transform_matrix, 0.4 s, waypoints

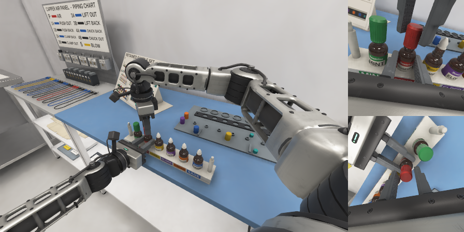R 505 -197 102, 0 0 -100, 97 -24 0, 33. L 504 -194 45, 42 -89 -17, -90 -43 0, 32. Base. Camera 113 -50 422, 69 -47 -55, -57 -82 0
right matrix: 0.241 0.970 -0.004 0.505 0.970 -0.241 0.001 -0.197 0.000 -0.004 -1.000 0.102; gripper: 0.033
left matrix: 0.072 -0.905 0.419 0.504 -0.157 -0.426 -0.891 -0.194 0.985 -0.001 -0.173 0.045; gripper: 0.032
base: 0.000 0.000 0.000

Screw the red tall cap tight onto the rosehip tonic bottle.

right matrix: -0.579 0.815 -0.001 0.505 0.815 0.579 -0.002 -0.197 -0.001 -0.002 -1.000 0.102
left matrix: 0.073 -0.905 0.420 0.504 -0.157 -0.426 -0.891 -0.194 0.985 -0.001 -0.173 0.045; gripper: 0.001
